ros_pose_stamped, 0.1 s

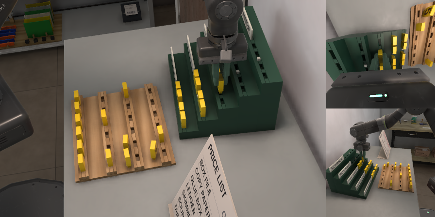R 594 -395 145, 0 0 -100, -87 49 0, 11. Base. Camera 49 -1020 901, 36 60 -72, 82 -57 -6
pose: {position: {x: 0.5938, y: -0.3947, z: 0.1448}, orientation: {x: 0.504, y: -0.864, z: 0.000, w: 0.000}}
gripper: {position: 0.0108}
base: {forward: 0.0000, left: 0.0000, turn_left: 0.000}

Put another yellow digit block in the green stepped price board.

pose: {position: {x: 0.5940, y: -0.3946, z: 0.1349}, orientation: {x: 0.504, y: -0.864, z: 0.000, w: 0.000}}
gripper: {position: 0.0000}
